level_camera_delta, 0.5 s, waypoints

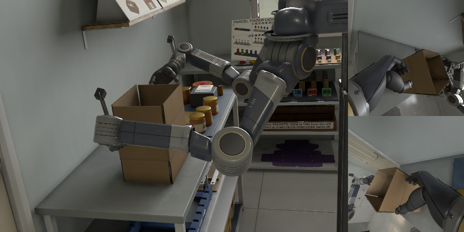R -85 416 1550, 10 26 -96, -95 30 -2, 88, tips 15 -5 125, 21 98 126, 4 98 126, -13 99 122, -28 99 105. L -178 432 1168, 55 24 80, 81 -38 -45, 26, tips 15 -27 124, 21 -68 125, 4 -69 125, -12 -68 122, -27 -70 109. Base. Camera 668, -4 33 94, 99 11 0

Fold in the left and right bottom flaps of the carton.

R496446486526462548505t500498500i500503500m500503500r500502500l500502499 L501479499511526554474t502478494i499513498m500508498r500505500l500505500 B500500500
